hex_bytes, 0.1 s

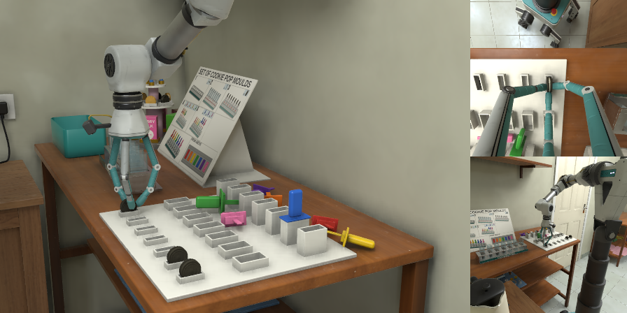R -217 384 1119, 0 100 -1, 5 1 100, 10, tips 0 -9 199, 11 7 199, -10 6 199. Base. Camera 419, 0 25 97, 100 0 0

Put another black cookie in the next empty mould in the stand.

80C8017B3800800800FFF800800800800800800800800800800800800
